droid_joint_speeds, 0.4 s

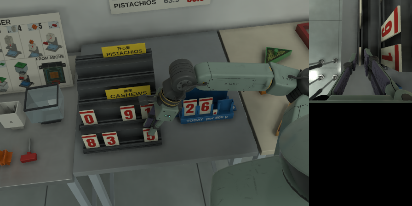R joints 39 94 -74 125 -78 78 0, 578 248 96, 2 39 -92, 100 -4 1, 18. Torso joints 594. Base. Camera -4 275 945, 62 -4 -78, -14 -99 -5

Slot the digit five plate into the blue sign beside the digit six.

[0.00, 0.00, -0.01, 0.00, 0.00, 0.00, 0.00, 1.00, 0.000, 0.000, 0.000, 0.000]
